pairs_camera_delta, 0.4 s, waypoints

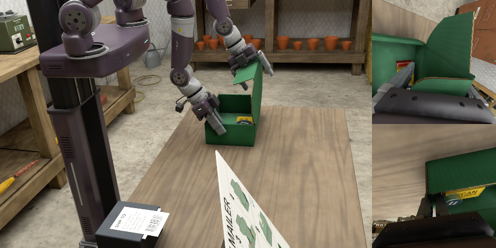R 117 17 1242, 59 77 24, 25 -45 85, 13. L 254 -158 1337, 57 78 24, 78 -43 -45, 94. Base. Camera 640, -8 -89 -45

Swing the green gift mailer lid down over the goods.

R: position x=+0 y=+2 z=+1 rotation rx=-0.1 ry=-0.5 rz=+0.1 grip=-13 | L: position x=-8 y=-13 z=-4 | base forward=+0 left=+0 turn_left=+0.0
